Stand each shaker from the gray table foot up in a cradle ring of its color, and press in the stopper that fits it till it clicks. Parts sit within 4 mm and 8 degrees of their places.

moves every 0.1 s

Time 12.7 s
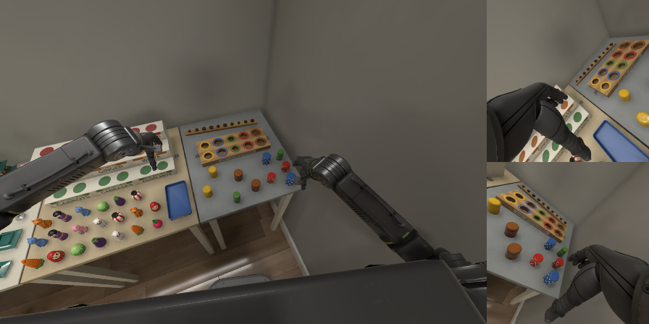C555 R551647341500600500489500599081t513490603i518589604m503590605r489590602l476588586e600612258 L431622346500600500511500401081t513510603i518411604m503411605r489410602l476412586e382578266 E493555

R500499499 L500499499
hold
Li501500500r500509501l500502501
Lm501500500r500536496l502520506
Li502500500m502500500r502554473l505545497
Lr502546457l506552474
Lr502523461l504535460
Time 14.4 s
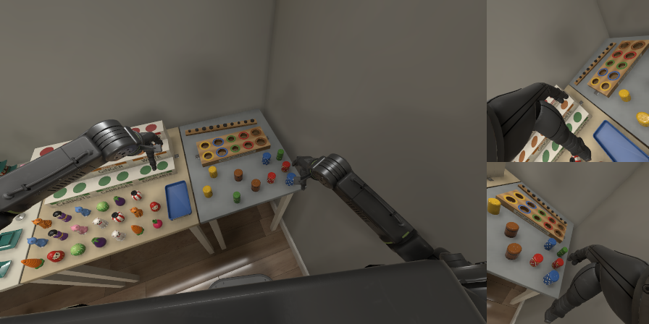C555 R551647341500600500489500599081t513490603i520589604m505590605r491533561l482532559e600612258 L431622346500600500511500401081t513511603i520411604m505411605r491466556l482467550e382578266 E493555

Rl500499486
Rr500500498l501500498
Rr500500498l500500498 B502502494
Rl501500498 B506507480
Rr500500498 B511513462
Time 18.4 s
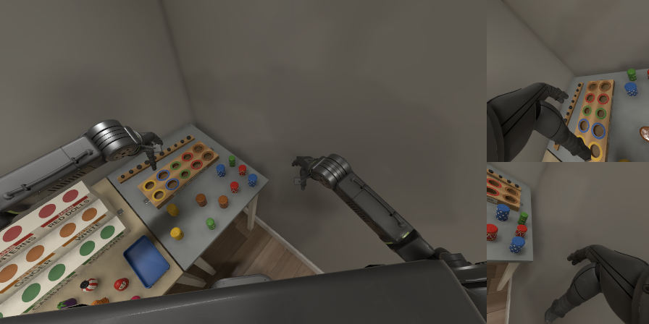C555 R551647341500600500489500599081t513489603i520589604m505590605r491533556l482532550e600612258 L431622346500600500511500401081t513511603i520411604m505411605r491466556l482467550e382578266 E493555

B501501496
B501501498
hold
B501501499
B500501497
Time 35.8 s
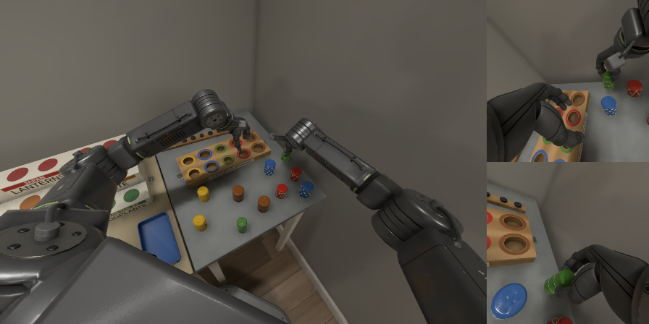C551 R543632374489599504535500594025t513520604i520557605m505557605r492534553l482533548e577584283 L500613366519597487464495407049t513492605i520430606m505430605r492466555l482467550e417588316 E522551

R499453487510504535500r500500498l500500498 L499488498489497480500e485495493
R495459481510504536500 L497484497485496473500
R491464476510504536500r500500498l500500498 L496482497483495469500
R489468473510504537500 L497482497483496468500
R488470472511504537500 L498482497483496468500
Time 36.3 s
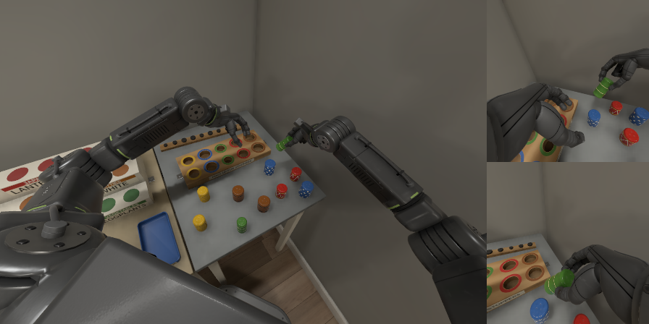C551 R539615368444581519539505592025t513520604i520557605m505557605r492534550l482533545e592590272 L501607364552581471465489407049t513492605i520430606m505430605r492466555l482467550e410587312 E522551

R488471471511505537500r500501498l500501498 L498483497483496468500
R487471471511505537500e509530464 L499483496482495468500
R486472471510504537500 L498484496482495468500
R485472472510504537500 L499484496482495468500
R483473473511504536500r500501499l500501500 L499484496483496468500
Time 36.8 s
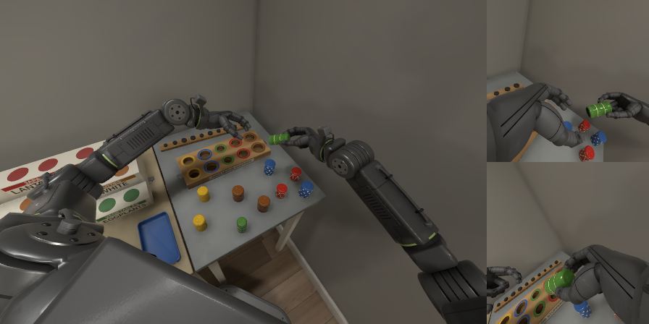C551 R532602358414539533540512591025t513520604i520557605m505557605r492534548l482534543e595603257 L501599363582540460465481408049t513492605i520430606m505430605r492466555l482467550e406592305 E522551

R482475475510504535500 L501485495483496469500
R477481485509503529500 L509488493486496474500
R474488495506502521500 L516492490489497480500
R479494501504502512500 L516496491493498488500
R489498501502501506500
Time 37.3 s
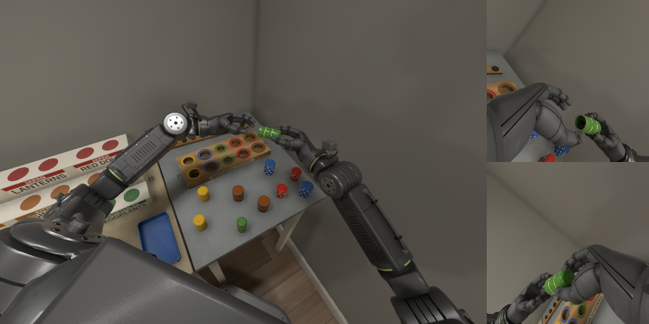C551 R523593353408502539539517591025t513520604i520557605m505557605r492535547l482535543e585615250 L505593361592502460462477411049t513492605i520430606m505430605r492466555l482467550e410602299 E522551

hold
hold
hold
R500499499
L504499497500501499500t500495500i500504500m500505500
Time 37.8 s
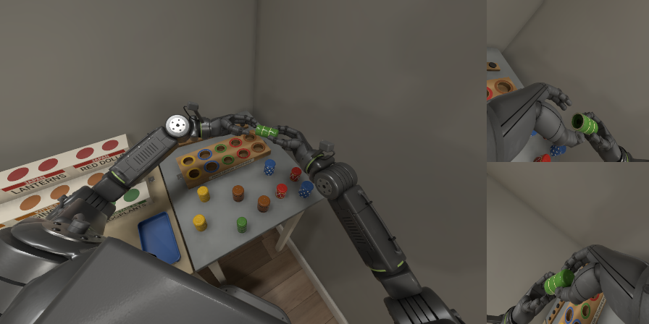C551 R522593353408500540539517590025t513520604i520557605m505557605r492535547l482535543e583616250 L505593360592500460462476411049t513492605i520430606m505430605r492466555l482467550e410603299 E522551

L512500494500501498500
L517500491499501497500i500504500m500505500
L519500490t500496500i500505500m500505500
L516500491t500496500i500506500m500505500
L511499493t500496500i500506500m500505500
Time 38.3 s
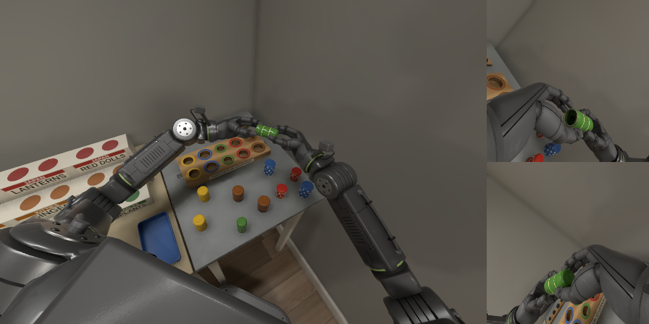C551 R522593353408500540539517590025t513520604i520557605m505557605r492535547l482535543e583616250 L511593358591497459460476411036t513485605i520437606m505438605r492466555l482467550e413605299 E522551

Rt503521493r499501499 L506499496t500496500i500506500m500505500
Lt500495500i500506500m500505500
Lt499495500i500504500m500500499
Lt499498500i500501500m500499500
Lt500492498i499505498m500504498
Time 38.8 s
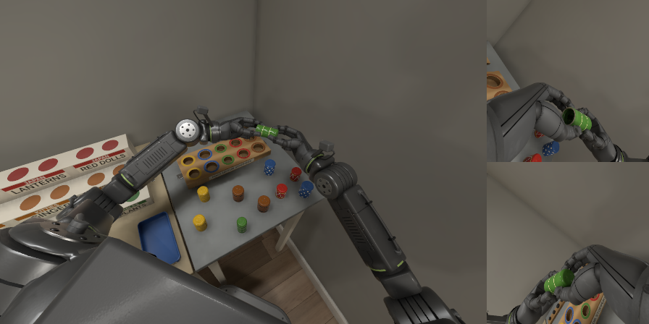C551 R522593353408500540539517591025t514520604i520557605m505557605r491536547l482535543e583616250 L512593357591497460460476411028t513481605i520441606m505440605r492466555l482467550e413605299 E522551

Lt501485496i499510497m500509498r500500498l500500498
hold
Lr500500497l501500498
Ll501499498
Rt501521494 Lt501486496r500500498
Rt501516496i499492498m500492497 Lt501485496m500508497r500500498l500500498
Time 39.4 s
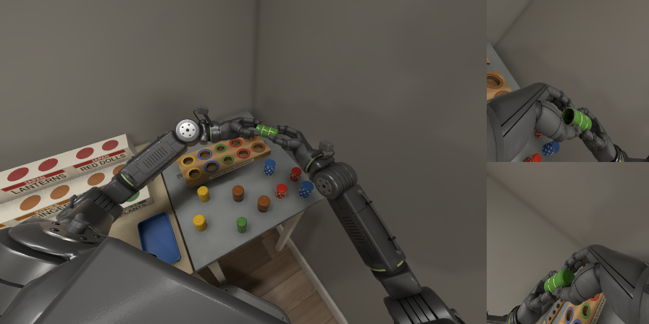C551 R522593353408500540539517591025t514520604i520557605m505557605r491536547l482535543e583616250 L512593357591497460460476411025t513480604i521443605m505442605r492466552l483466546e413605299 E522551

Rt500505499i500497499m500497499 Li498510498r500500498l500500498
R503500497t500499500i500501500m500501500 L498499500t501484496r500500498
R512501491500499498500t500499500i500502500 L488500504501501501500r500500498l500500498
R520503483501497495500t500499500i500502500m500502500 L477502510502501503500t502483495r500500498
R512510474502492486500t500499500i500503500m500502500 L470507518505500511500t502482495i499510497m499509497r500499498l500499498
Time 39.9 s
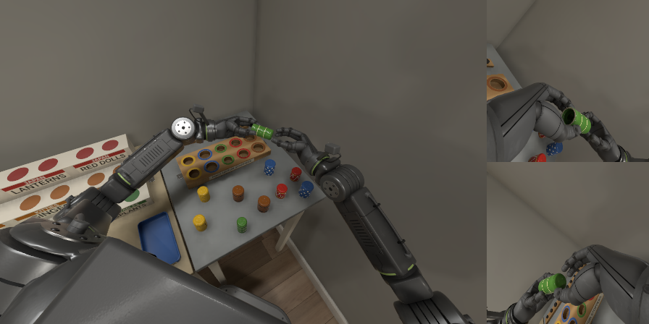C551 R526594350408503538538515591029t514517604i521559605m505559605r491536547l482535543e587615248 L508594359591499459460477411025t513480604i520443606m506442605r492466549l482466544e413604299 E522551

R497517467504487477500t500495500i500506500m500506500r500499502l500499502 L468511524509500520500t502481495
R482523463505484469500t500490500i499511500m500511500r500499503l500498503 L469515528512500528500i499511497
R475525462505482466500t499492500m500510500r501497504l501498505e528476504 L470518530514500532500t502480494r499499499
R472526462505481465500r500499505l500500503 L471519530514499533500m500509497
R472526461505481465500l500500503 L472520530515499534500
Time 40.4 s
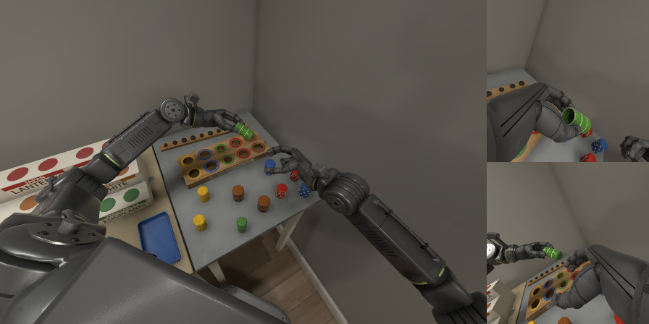C551 R518605335411541519519496598049t513509604i520570605m506570605r492534552l482533547e599606247 L495602372583541463469478407025t513480604i521443606m505443605r491465547l482465543e408593305 E522551

R472526461505481465500r500500503 L473519530515499534500r500499499
R471526460505481465500 L474520530515499534500
R471526461505481465500r500500502l501500501 L474520529515499534500
R470526461505481465500 L475521528515499534500
R470526461505481465500 L476522527515500534500
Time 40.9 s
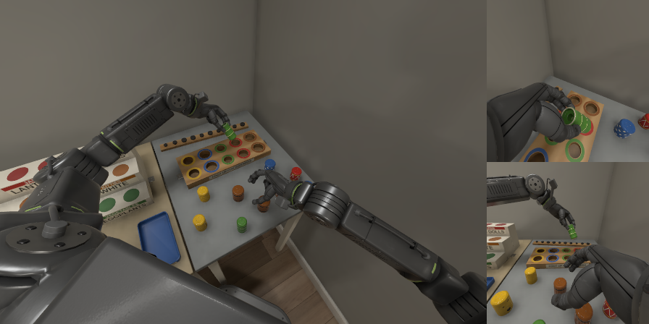C551 R507617319439579503489487599050t513508604i520570605m506570605r491534555l482533549e599602253 L483613385553581476479486403025t513480604i521443606m505443605r491464547l482465543e409586312 E522551

R471527463505481465500e481491533 L479524525515500534500
R476528469504481465500l500499501 L485531519515500533500
R481529477505482465500 L491537512514499533500
R488531485505482465500 L498540505513500530500
R492531492505483467500e475477538 L503537500512500525500
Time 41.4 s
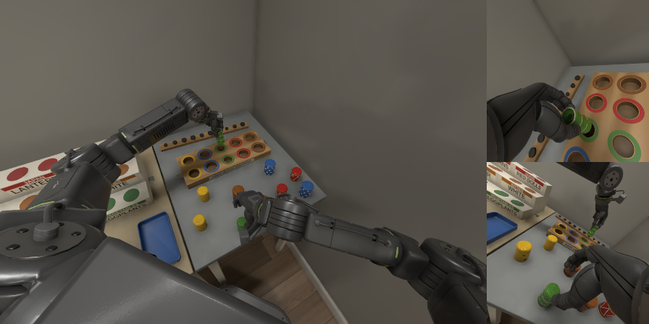C551 R500630309484599499459494591050t513508604i520570605m506570605r491534555l482532550e590599266 L476627392511599495483496402025t513480604i521443606m505442605r491464547l482465543e415586316 E522551

R497522496503487477500e483476530 L504525498508500517500i497512496
R499511498501493487500 L503513497
R501503499
hold
hold
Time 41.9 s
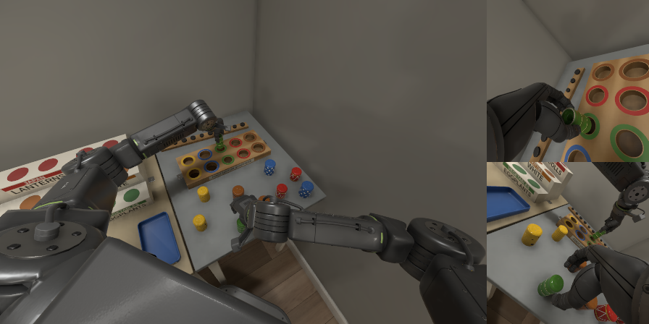C551 R500635308501600500450501587050t513508604i520570605m506570605r491534555l482532550e586593274 L477632392500600500483500401025t513480604i519443605m505443605r491464547l482465543e418589317 E522551

hold
R500507499t500505500i500494500m500495500 L501504499501500500500
R500515499 L501509499
R501521499t500505500m500495500 L501513499
R501521499t500504500i500495500m500495500 L501513499501500500500
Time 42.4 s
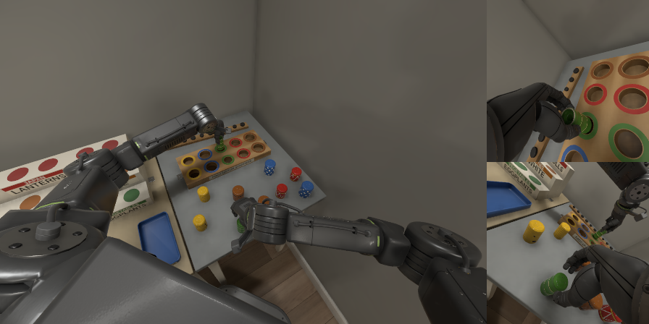C551 R500640309500600500450501587040t513513604i520565605m506565605r491534555l482532550e586595273 L477636392500600501483501401025t513480604i519443605m505443605r491464547l482465543e418590316 E522551

R501518499t500504500i500496500m500495500 L501513499
R500513498t500504500i500496500m500495500 L501512499
Rt500504500i500496500m500495500 L501511499
Rt500504500i500496500m500495500 L501509498
Rt500504500i500496500m500495500 L501506498
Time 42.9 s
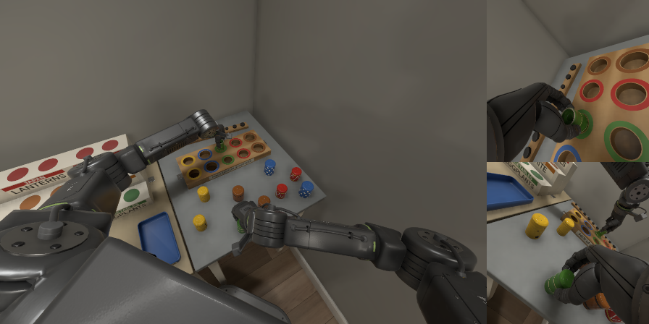C551 R500644309500600500450500587029t513517605i520559605m505559605r491534555l482532550e585597271 L477641392500600501483501401025t513480604i519443605m505443605r491464547l482465543e419592315 E522551

Rt500499500i500496500m499500500 L500503499
Rt500505499i500499500m500498499 L500501499
Rt501514497i499496499m500495498r500500498l501501498
Rt502522494i499493498m500491497
Rt502521494i499491497m500490496r500500497
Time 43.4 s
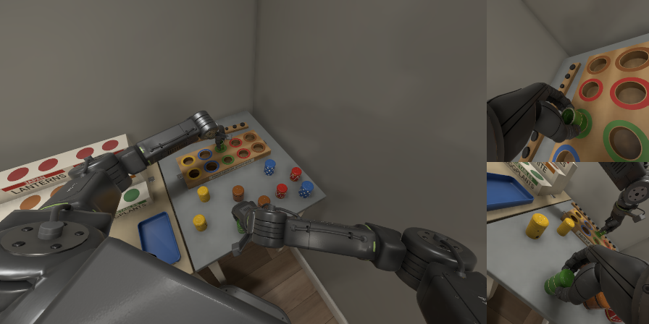C551 R500644309500600500450500587026t513520604i520558605m505558605r492534554l482533549e585597271 L477641392500600501483501401025t513480604i519443605m505443605r491464547l482465543e419592315 E522551

Rt501520494i499489497m499488496l500500498
Rr500500498
Rr500500498l500500498
Rm500489496r500500498l501500498 Li499511497
R501491499500500501500 Lt501490498i500506499m500505499
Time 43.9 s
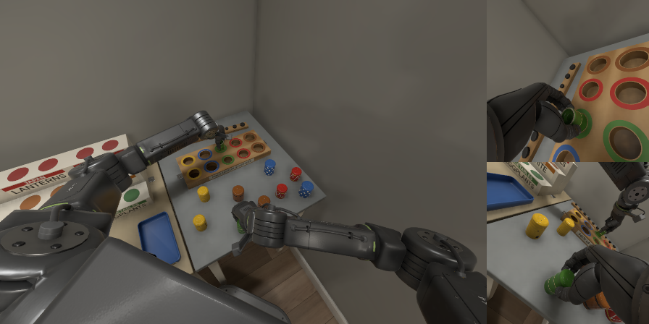C551 R500644309500600500450501587025t513520604i520557605m505557605r492534551l482533546e585597271 L477641392500600501483501401025t513480604i520443605m505443605r491464547l482465543e419592315 E522551

R501476499500501502500r500500498l500501498 L500499499t500501500i499500500m500501500
R502461500499504508500e511488503 L500498499i500499500m500499500
R503453500498510518500e518492494 Lt500501500i499498500m500498500
R506452503497514526500r500501498l500501498 L501490499500500498500t500501500i500498500m500497500
R511455507496517531500 L501477499499500496500t500502500i500497500m500497500e494489503
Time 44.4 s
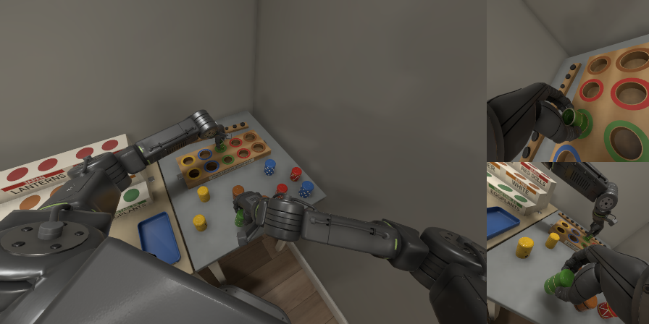C551 R500628309480598498461494592025t513520604i520557605m505557605r492534548l482535544e590594270 L477640392501600501483501401030t513483605i519441606m505440605r491464547l482465543e419592315 E522551

R516460515495517533500 L500464498496500490500t500508500i500491500m500492500r500500502l500501503
R522466524495517534500 L499458498492500481500t500509500i500490500m500491500r500501503
R526471532495517534500r500501499 L500457496488500473500m500492500r500502506l500502505
R529474536496518534500 L504459490486501468500r500501503l500501503
R530475537496518534500 L510462483486501467500t500501500l500500503
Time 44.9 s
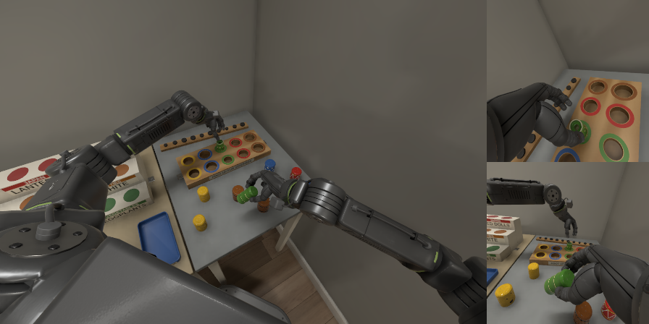C551 R508614321437578502489488599025t513520604i520557605m505557605r492535547l482535543e600597258 L478624390531594487482493402049t513492605i519431606m505430605r492466552l482467547e413586315 E522551

R530475536496518533500 L516464476486501466500r500500502l501500501
R530475536496518533500e505509482 L520467472486500466500l501500501
R529476536495518533500e500511486 L522468470485500466500l500500501
R529476536495518534500e495514488 L523470469485500466500r500500502l500500501
R528476536495518534500e489518491 L523470468485501466500l500500501
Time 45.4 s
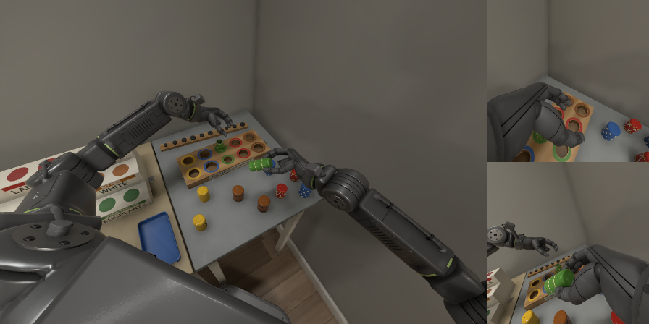C551 R519603337411541517518497598025t513520604i520557605m505557605r492535547l482535543e602601250 L488610379570565471476483404049t513492605i519430606m505430605r492466554l482467549e407586310 E522551

R527476536496518533500e483521494 L524471468485501466500r500500502
R525476536496519533500e476524497 L524471468485501466500
R515480532496517530500e467527501 L525472468485501466500
R499487527497513524500 L525472468486500466500
R488493518498509516500 L525477470487500470500
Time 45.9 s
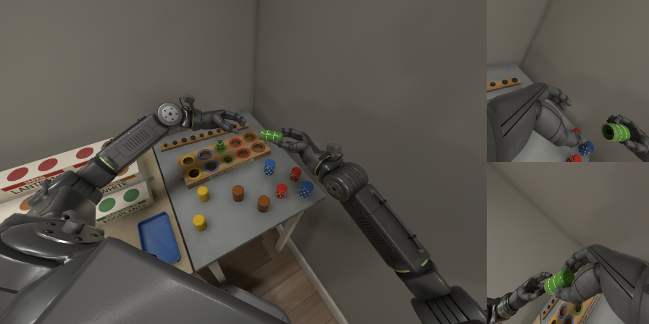C551 R525593351407504537537514592025t513520604i520557605m505557605r492535547l482535543e593610250 L498596366590519461466477409049t513492605i519430606m505430605r492466555l482467550e405594303 E522551

R488497510 L527484474490500477500
L523492481493500485500
L516496489
hold
hold
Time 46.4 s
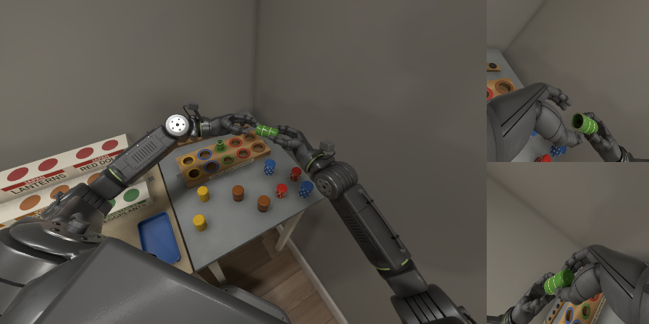C551 R522593353408500540539517591025t513520604i520557605m505557605r492535547l482535543e586614251 L505593360592501461462476411049t513492605i519430606m505430605r492466555l482467550e409601300 E522551

hold
hold
hold
R500499499e486509498
Re470518494
Re455524492
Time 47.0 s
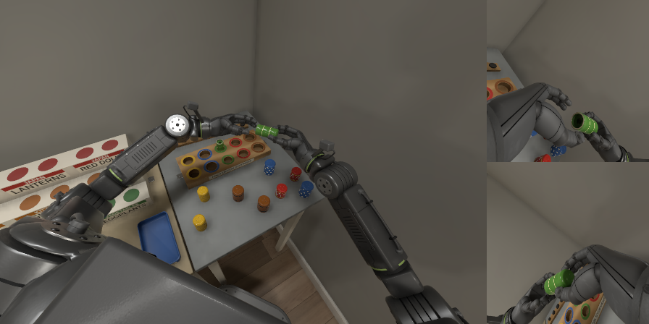C551 R522593353408500540539517591025t513520604i520557605m505557605r492535547l482535543e582616250 L505593360592500461462476411049t513492605i519430606m505430605r492466555l482467550e409601299 E522551

Re446524492
Re440521493
Re439516495
hold
hold
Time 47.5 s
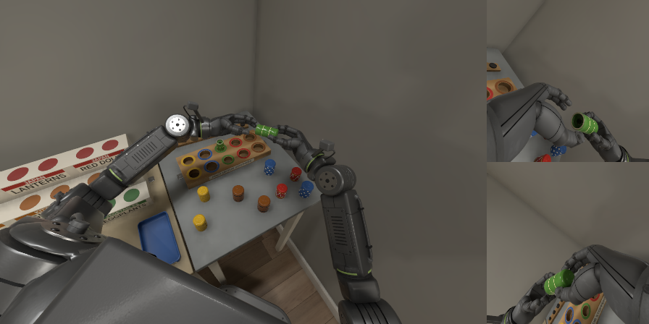C551 R522593353408500539539517591025t513520604i520557605m505557605r492535547l482535543e560624248 L505593360592500461462476411049t513492605i519430606m505430605r492466555l482467550e409601299 E522551

hold
R501499498
hold
hold
L508500495499501498500t500497500i501502500m500503500
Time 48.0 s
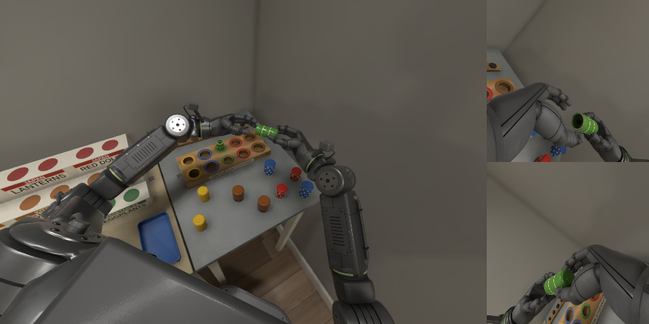C551 R522593353408500540539517590025t513520604i520557605m505557605r492535547l482535543e559624247 L505593360592500461462476411049t513492605i519430606m505430605r492466555l482467550e409601300 E522551

L515501492499501497500t500495500i501504500m500505500
L520501490499501497500m500505500
L519500491t500495500i500505500m500505500
L513499493t500496500i500506500m500505500
L508498495t500496500i500506500m500505500
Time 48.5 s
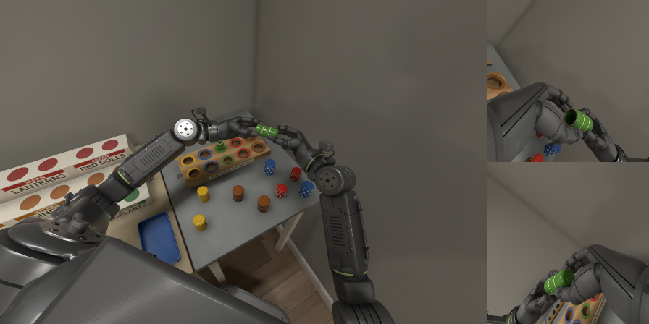C551 R522593353408500540539517590025t513520604i520557605m505557605r492535547l482535543e559624247 L511593358591497460460476411037t513486605i520436606m505437605r492466555l482467550e412603300 E522551

Lt500496500i500506500m500505500
Lt500496500i500507500m500505500
Lt500496500i500507500m500505500
Lt500495500i500502500m500506500
Lt500495499i499504499m500502499
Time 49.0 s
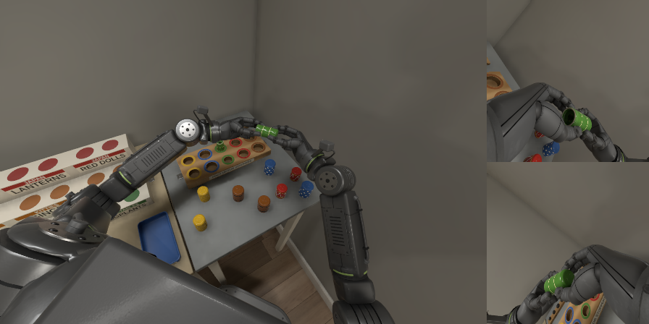C551 R522593353408500540539517591025t513519604i520557605m505557605r492535547l482535543e559624247 L512593357591497460460476411027t513482605i521442606m505443606r492466555l482467550e412603300 E522551

Lt501486496i498508497m500505497r500500498l501500499
Lt501479494i498512496m500509496l501500498
Lt502479494m500510496r500500497
Lt502479494i499513496m500510496l500500498
Lr500500498l500500498
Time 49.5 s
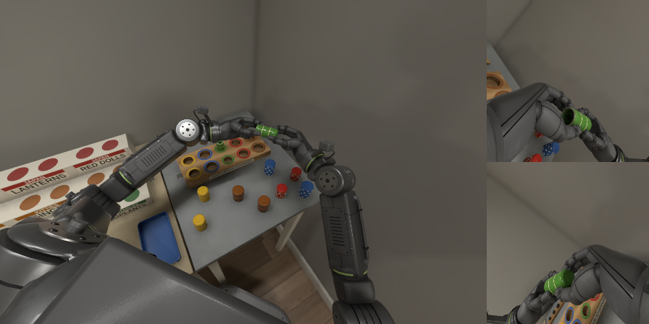C551 R522593353408500540539517591025t512519604i520557605m505557605r492535547l482535543e559624247 L512593357591497460460476411025t513481604i521443605m505443605r492466553l482467547e412603300 E522551

Rt500511498i499495499m500495499 Lr500500498
Rt501500500i500501500m500499500 L499499499t501479494r500500498l500500498
R508500496t500499500m500501500e515498498 L493500502e497497500
R518501491500500499500t501499500i500502500m500502500e535496494 L483501507501500501500r500500498l500499498
R528505488499498493500t500499500i500502500e558490493 L475504512504501507500
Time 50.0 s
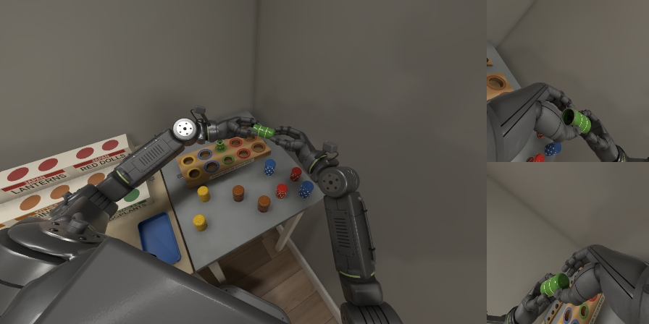C551 R525594352408501540539516590029t512517604i520559605m505559606r492535547l482535543e563624246 L509594359591498460460476411025t512481604i521444605m505443605r492466550l482466545e411603300 E522551

R533512486498495484500t500497500i500504500m500504500r500500501l500500501e570481495 L473509514509502516500
R533519488496493475500t500492500i500509500m500509500r500500503l500499503e568475499 L475514515514503524500t503479494i497511497r500499498l500499499
R531524490496492469500t500487500i500514500m500514500r500499503 L478518515517504529500
R529526491495491466500t500488500i500513500m500513500r500499506l501498504 L480519515518504531500
R527526491495490465500r500500504l500500503 L480519515518504532500
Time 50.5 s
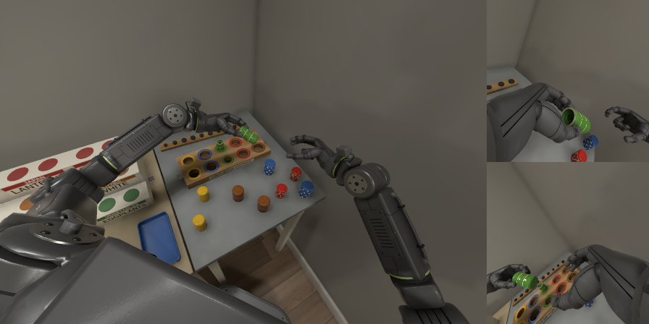C551 R538603347412537530535508593056t512505605i520574605m505573606r492534551l482533546e587616245 L499602365583537459463482409025t512481604i520444605m505443605r492465548l482465543e406593304 E522551

R527526491495490465500r500500502 L481519514518503532500
R526527491495491465500r500500502l500500501 L482520514518503532500t503478494r500499499l500500499
R525528492495491465500l500500501 L483520513518503532500
R525528492495491465500 L483520513518504532500
R524528492495490466500r500500501l500500501 L483521513518504532500
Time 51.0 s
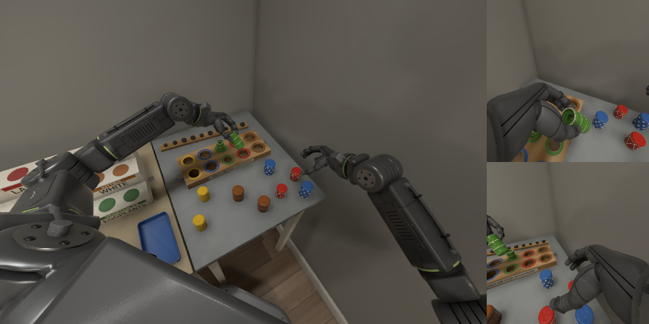C551 R549616344438577515524500597060t512503605i520575605m505575606r492534554l482534549e598607247 L491612372555578471465489407025t513481605i520444606m505443605r492464547l482465542e405586309 E522551

R523528491495490466500r500499501l501499502 L485523512518504531500
R520529492496491466500 L488528509518503531500
R514530494496491465500 L493534506518503531500
R508532496496491465500 L497538502517503530500
R502532498495491466500 L501538500516503527500
